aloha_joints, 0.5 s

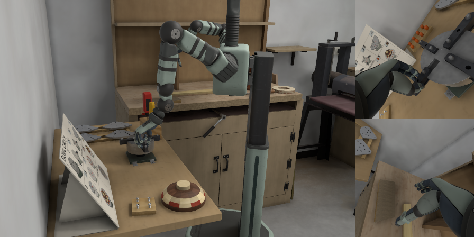R joints 170 69 37 131 77 1 -28, 416 -343 326, 0 -2 -100, 99 -17 1, 81, tips 13 -10 103, 18 89 104, 3 90 105, -11 90 102. L joints 134 29 -21 129 -2 38 -11, 388 396 96, -2 2 -100, -90 -44 1, 11, tips 13 -26 104, 19 -50 106, 4 -49 105, -9 -36 47. Torso joints 821. Base. Camera -6 1654 654, 18 -93 -32, -98 -19 1
[2.336, 0.511, -0.368, 2.256, -0.038, 0.666, -0.198, 0.14, 0.013, -0.026, 0.104, 0.019, -0.050, 0.106, 0.004, -0.049, 0.105, -0.009, -0.036, 0.047, 2.965, 1.212, 0.638, 2.281, 1.344, 0.020, -0.487, 1.00, 0.013, -0.010, 0.103, 0.018, 0.089, 0.104, 0.003, 0.090, 0.105, -0.011, 0.090, 0.102, 0.821, 0.000, 0.000, 0.000]

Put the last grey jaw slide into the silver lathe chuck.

[2.332, 0.498, -0.354, 2.259, -0.022, 0.668, -0.174, 0.00, 0.012, -0.040, 0.100, 0.018, -0.043, 0.103, 0.004, -0.041, 0.102, -0.009, -0.036, 0.047, 2.967, 1.214, 0.638, 2.282, 1.345, 0.020, -0.487, 1.00, 0.013, -0.010, 0.103, 0.018, 0.089, 0.104, 0.003, 0.090, 0.105, -0.011, 0.090, 0.102, 0.821, 0.000, 0.000, 0.000]
